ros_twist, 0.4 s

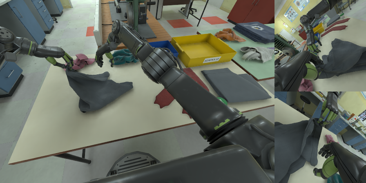R 642 60 107, -1 1 -100, 27 96 1, 50, tips 14 14 124, 21 79 125, 4 79 125, -13 79 122, -28 82 109. L 598 250 151, 4 -16 -99, -26 95 -17, 0, tips 12 -49 120, 25 -57 125, 4 -60 126, -13 -52 122, -27 -54 109. Base. Head -12 52. Camera 97 -13 517, 60 -13 -79, -21 -98 0

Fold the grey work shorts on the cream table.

right_twist: {linear: {x: 0.005, y: 0.033, z: -0.086}, angular: {x: 0.11, y: -0.04, z: -0.37}}
right_gripper: {position: 0.050}
right_thumb: {thumb_x: 0.000, thumb_y: 0.000, thumb_z: 0.000}
right_index: {index_x: 0.000, index_y: 0.000, index_z: 0.000}
right_middle: {middle_x: 0.000, middle_y: 0.000, middle_z: 0.000}
right_ring: {ring_x: 0.000, ring_y: 0.000, ring_z: 0.000}
right_little: {little_x: 0.000, little_y: 0.000, little_z: 0.000}
left_twist: {linear: {x: 0.000, y: -0.001, z: 0.000}, angular: {x: 0.00, y: 0.00, z: 0.00}}
left_gripper: {position: 0.000}
left_thumb: {thumb_x: 0.000, thumb_y: 0.000, thumb_z: 0.000}
left_index: {index_x: 0.000, index_y: 0.000, index_z: 0.000}
left_middle: {middle_x: 0.000, middle_y: 0.000, middle_z: 0.000}
left_ring: {ring_x: 0.000, ring_y: 0.000, ring_z: 0.000}
left_little: {little_x: 0.000, little_y: 0.000, little_z: 0.000}
cmd_vel: {linear: {x: 0.000, y: 0.000}, angular: {z: 0.000}}
head: {pan: 0.00, tilt: 0.00}
